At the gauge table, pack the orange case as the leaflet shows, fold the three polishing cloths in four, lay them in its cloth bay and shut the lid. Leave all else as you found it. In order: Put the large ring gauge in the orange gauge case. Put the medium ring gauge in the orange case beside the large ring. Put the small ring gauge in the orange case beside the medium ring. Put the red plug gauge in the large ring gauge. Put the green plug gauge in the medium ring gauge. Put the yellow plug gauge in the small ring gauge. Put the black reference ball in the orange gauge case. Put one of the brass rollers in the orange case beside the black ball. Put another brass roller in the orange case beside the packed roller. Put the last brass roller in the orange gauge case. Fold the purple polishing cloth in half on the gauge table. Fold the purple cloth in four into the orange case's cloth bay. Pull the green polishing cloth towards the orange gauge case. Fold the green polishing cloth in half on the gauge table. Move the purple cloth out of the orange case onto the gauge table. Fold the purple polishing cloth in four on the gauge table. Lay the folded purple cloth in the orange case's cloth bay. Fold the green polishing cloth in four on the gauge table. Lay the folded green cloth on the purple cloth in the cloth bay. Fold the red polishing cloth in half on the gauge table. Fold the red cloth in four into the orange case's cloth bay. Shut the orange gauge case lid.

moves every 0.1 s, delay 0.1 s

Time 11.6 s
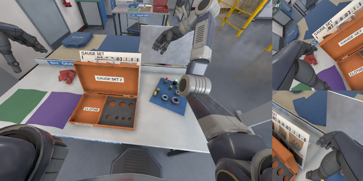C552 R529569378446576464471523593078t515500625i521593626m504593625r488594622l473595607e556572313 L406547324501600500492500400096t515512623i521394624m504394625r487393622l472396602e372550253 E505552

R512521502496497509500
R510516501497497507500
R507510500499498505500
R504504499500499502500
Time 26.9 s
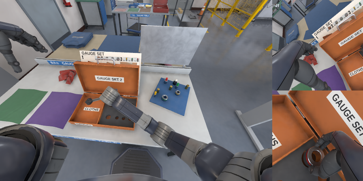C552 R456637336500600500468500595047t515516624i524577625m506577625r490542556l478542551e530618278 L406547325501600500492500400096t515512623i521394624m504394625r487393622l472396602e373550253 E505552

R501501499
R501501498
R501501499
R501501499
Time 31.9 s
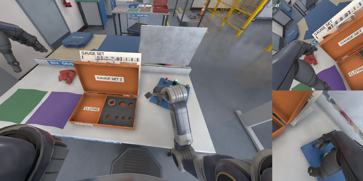C552 R533627336500600499493501600055t515512624i524581626m506582625r490540566l479539559e553630258 L406547325501600500492500400096t515512623i521394624m504394625r487393622l472396602e373550253 E505552

R536509523501505499500
R528512520501504500500
R516517512
R506520505
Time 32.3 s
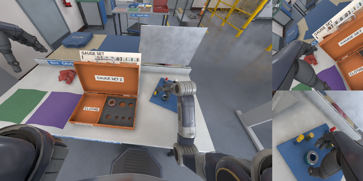C552 R549632346500600499501501600055t515512624i524581626m506582625r490540566l479539559e555629261 L406547325501600500492500400096t515512623i521394624m504394625r487393622l472396602e372550253 E505552

R501520500
R500516499
R500509499
R501503499500501500500
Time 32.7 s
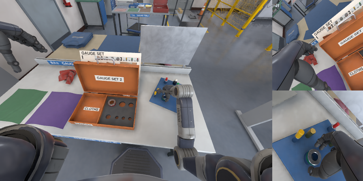C552 R550640347501600500502500600055t515512624i524581626m506582625r490540566l479539559e555630257 L406547325501600500492500400096t515512623i521394624m504394625r487393622l472396602e372550253 E505552

hold
hold
Rt500504500i500496500m500496500
Rt500512500i500488500m500488500
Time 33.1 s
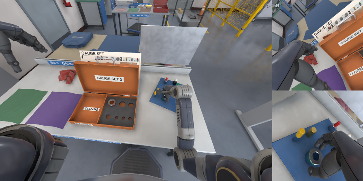C552 R550641347501600500502500600054t515512624i524581626m506581625r490540566l479539559e555631256 L406547325501600500492500400096t515512623i521394624m504394625r487393622l472396602e372550253 E505552

Ri500488500
Rt500511500i500487500m500488500
Rt500502499i499498499m500501499
Rt501511497i499496498m500498498r500500498l500500498
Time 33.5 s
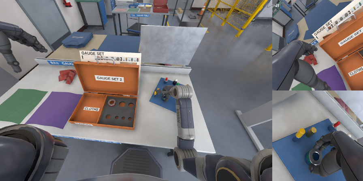C552 R550641347501600500502500600038t515518625i525571626m506571626r490540566l479539559e555631256 L406547325501600500492500400096t515512623i521394624m504394625r487393622l472396602e372550253 E505552

Rt502520495i498493497m500495497r500500497
Rt502521495i499490498m500492498l501500497
Rt502521496i499488498m500490498r500500497
Ri499487498r500500497l501501498
Rl500500498
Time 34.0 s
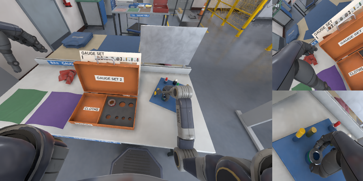C552 R550641347501600500502500600037t515521624i524572625m506572625r490540563l479539556e555631256 L406547325501600500492500400096t515512623i521394624m504394625r487393622l472396602e372550253 E505552

Rt502521495r500500497l500500498
hold
Ri498489497r500501497l500501498
hold
R501498499
R501488499r500501498l500501498
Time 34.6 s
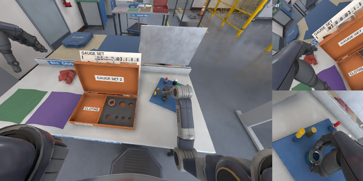C552 R550641347501600500502500600036t515520624i524572625m506572625r490541558l479540553e555631256 L406547325501600500492500400096t515512623i521394624m504394625r487393622l472396602e372550253 E505552

R500477498
R497473495500499500500
R493474491r499501499
R483479485500497500500
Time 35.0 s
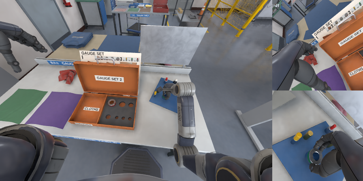C552 R550633346501600499502501600036t515521624i524572625m506572625r490541557l478541551e555630260 L406547325501600500492500400096t515512623i521394624m504394625r487393622l472396602e372550253 E505552

R472485478500495501500
R464490475500494501500
R460493475500493500500
R460495480500493500500
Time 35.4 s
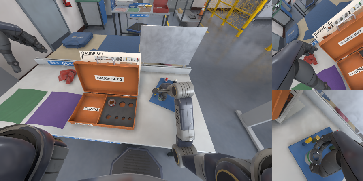C552 R536626337500600500494500600036t515521624i524572625m506572625r490542556l478541551e553630259 L406547325501600500492500400096t515512623i521394624m504394625r487393622l472396602e372550253 E505552

R462497485500494501500
R462499488500494501500
R462500489500494500500
R460500491500494500500
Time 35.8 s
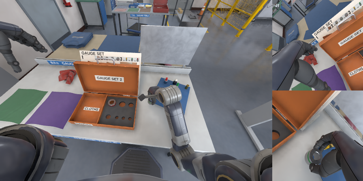C552 R518626331500600500484500599036t515521624i524572625m506572625r490542556l478541551e551630259 L406547325501600500492500400096t515512623i521394624m504394625r487393622l472396602e373550253 E505552

R459499494500494501500
R459499496500494501500
R460500498500494500500
R460501502500495500500
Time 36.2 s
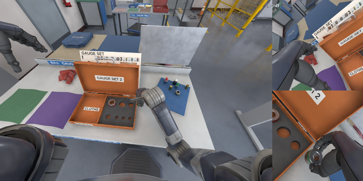C552 R502626328500600500477500597036t515521624i524572625m506572625r490542556l478541551e548628263 L406547325501600500492500400096t515512623i521394624m504394625r487393622l472396602e373550253 E505552

R460502507500496501500t503521495r500501500
R460505510500496501500
R462508510501496501500
R471511508501497501500
